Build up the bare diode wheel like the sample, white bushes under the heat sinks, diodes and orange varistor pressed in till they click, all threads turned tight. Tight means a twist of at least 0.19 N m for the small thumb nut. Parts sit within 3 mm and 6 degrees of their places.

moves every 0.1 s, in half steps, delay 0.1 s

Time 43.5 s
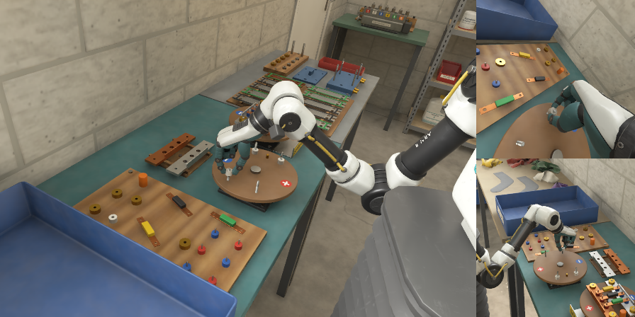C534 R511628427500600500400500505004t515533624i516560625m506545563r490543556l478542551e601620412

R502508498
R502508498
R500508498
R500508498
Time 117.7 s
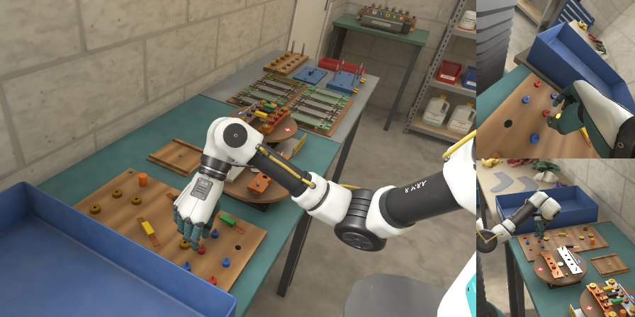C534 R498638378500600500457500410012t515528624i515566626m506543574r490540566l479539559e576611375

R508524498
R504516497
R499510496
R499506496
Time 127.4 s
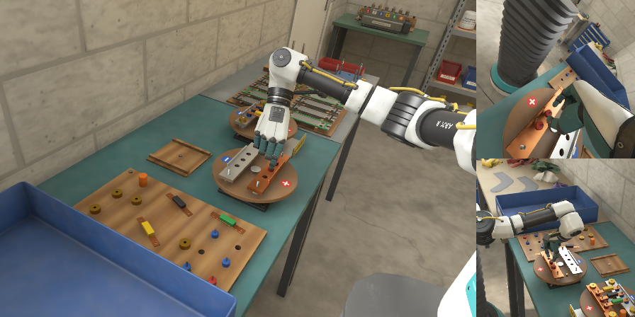C534 R538623435500600500482500402011t515528624i515566626m507543574r490540566l479539560e599572409

R502500498t500505500i500494500
R503502495
R503502495i501494500
R502500498t500504500i501494500
Rt500504500i501494500
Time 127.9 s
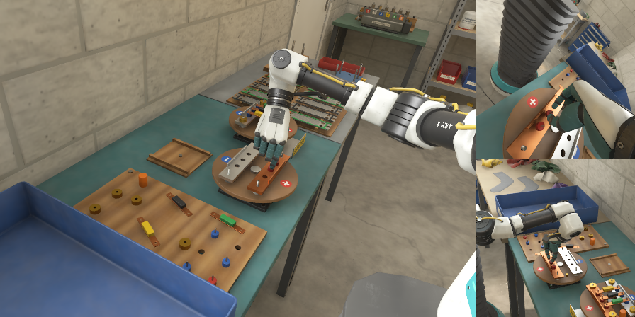C534 R538623435500600500482500402004t515532624i516560626m507543574r490540566l479539560e599572408

Rt500504500i501494500
Rt500504500i501494499
R501498496t499504500i500496499
Rt500501500
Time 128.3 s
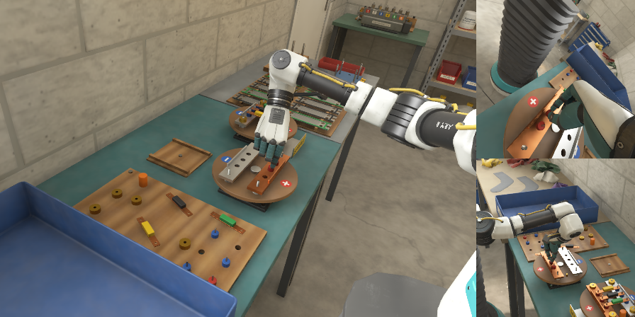C534 R538624435500600500482500402000t515537624i517554626m507543574r490540566l479539560e599573408

Rt501504498i501494498m500500499r500500499l500500499
R500498498t501506498i501493498m500500497r500500497l500500497
Ri501493498
R500498498m500500497r500500497l501500497
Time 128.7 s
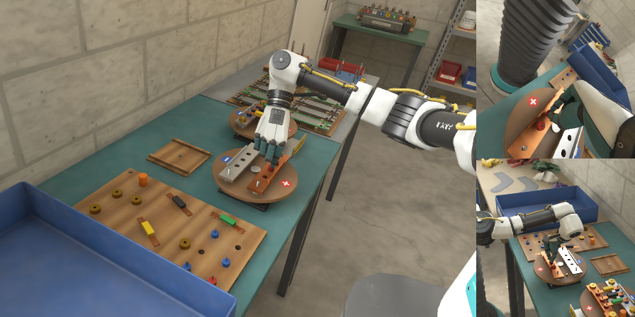C534 R538624435500600500482500402000t515537624i516552626m507543572r490540564l479539558e599573408

R500500498m500500497r500500497
R498504498m500500497l501501498
R496508499
R498512498m500501498r499501498l500501499
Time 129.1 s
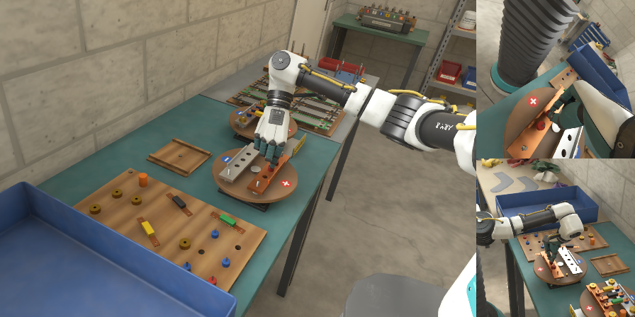C534 R538624435500600500482500402000t515538624i516552626m507543568r490540560l479540555e598573408

R499514496
R500518498
R500520498
R500524498
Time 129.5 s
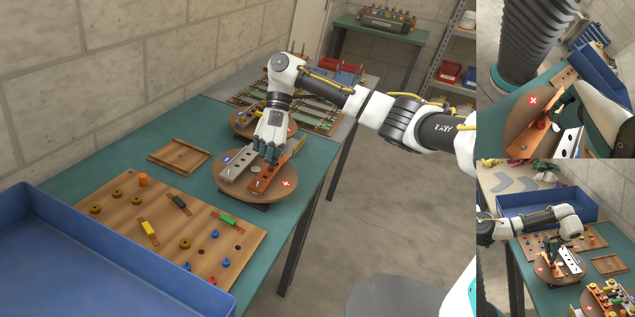C534 R538625435500600500482500402000t515538624i517552626m507544567r490541559l479540554e597575408

R500528498
R500534498
R500538498
hold
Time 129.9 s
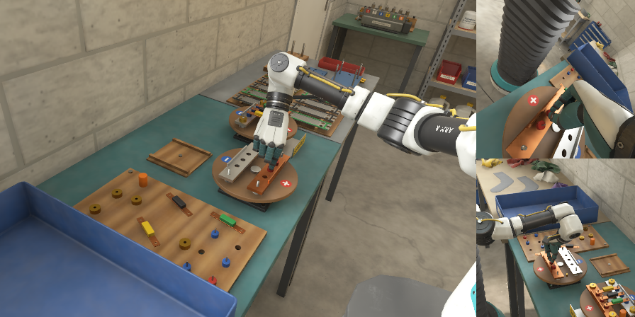C534 R538625435499600501482501402000t515538624i517552626m507544567r490541559l479540554e597575407

R500534498
R500522498
R500508498
R500498498
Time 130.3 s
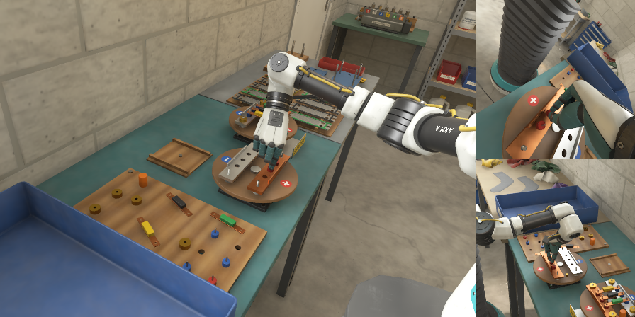C534 R538625435500600500482500402000t515537624i517552626m507544567r490541559l479540554e596575407

R502492498
R501492496
hold
hold
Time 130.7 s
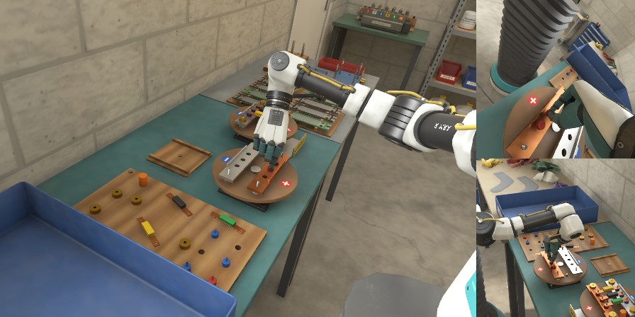C534 R538625435500600500482500402000t515538624i516553626m507544567r490541559l479540554e598574408

hold
hold
hold
R499494496
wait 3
R501492496t500503499i501496499
Rt499500500i500501500
R502488498t500498500i500502500
R502486498t500496500i499505500
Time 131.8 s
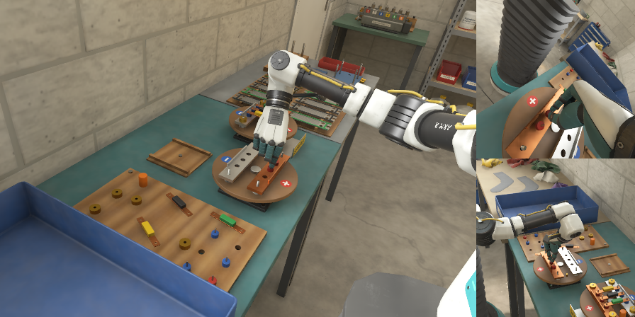C534 R538624435500600500482500402000t515536625i517552626m507544567r490541559l479540554e598573408

R499478496500502500500t500490500i498515500m500500502r500500502l500500501
R494474491500504500500t500492500i497521499m500499504l500500502
R475472468500514500500t500496500i499512498m500499505l500500503
R455474442500524500500i500503499m500500502r500500502l500500502
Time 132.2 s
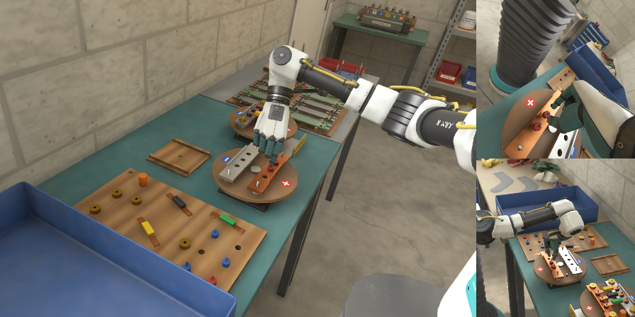C534 R537621434500600500481500402011t515528625i515564626m507544569r490541561l478540555e599571409

R443484422500532500500i500497500m500500502r500500502l500500502
R441494414500536500500m500500502r500500502
R442502408500538500500r500500502
R444508407500538502500i500499500m499500502r500500502l501500501
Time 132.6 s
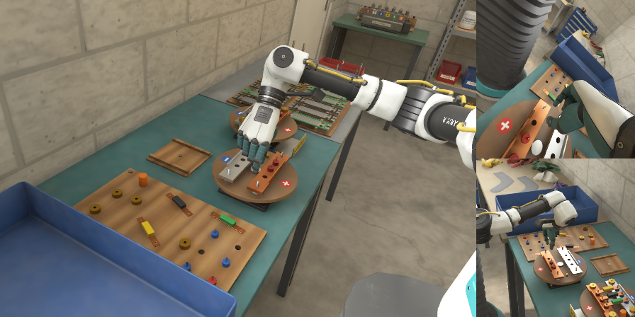C534 R526618420500600500461500408012t515527625i515567625m507543573r490541563l478540558e603568409

R448512407500538502500r500500502
R454514405500538500500l500499501
R457518401498538500500r500499501l500499501
R461520400498538502500
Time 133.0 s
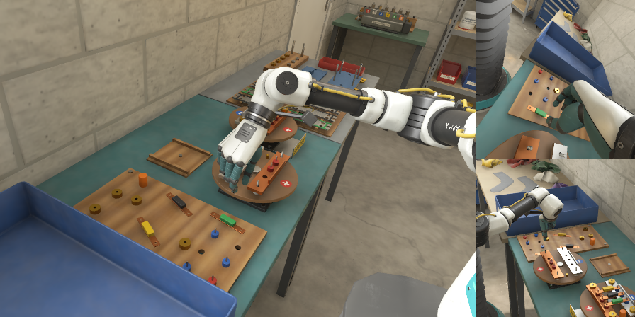C534 R516620402501600501438501422012t515527625i515566625m506543574r490541565l479540559e606572407

R468522403500536502500
R475522409500534502500
R479522417500532500500
R484522424502528500500
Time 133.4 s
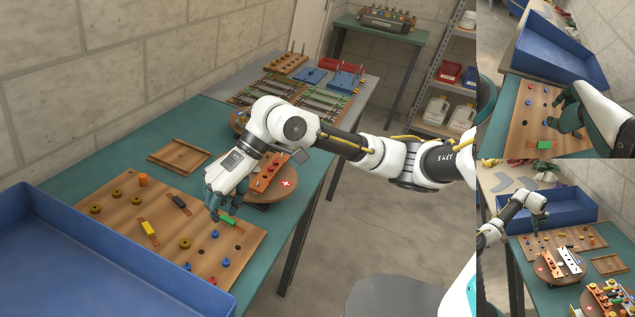C534 R509625382500600500420500440012t515527625i515566625m506543574r490540566l478539559e604595394

R485522430502526500500
R490526431500524500500
R492532432500524500500
R497534446502518500500
